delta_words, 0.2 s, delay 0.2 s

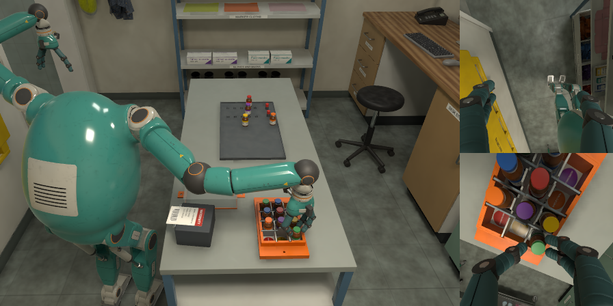R 206 855 731, 0 100 1, 86 -1 52, 27, tips 0 -23 145, 12 21 146, -12 22 146. L -782 646 1489, 0 100 0, 97 0 -24, 126, tips 0 75 145, 12 -74 147, -12 -74 147. Base. Camera 1772, 0 61 80, 100 0 0

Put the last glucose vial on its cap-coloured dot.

R left 8 up 43 away 41t500500500i500500500m500499500 L right 0 B500500500
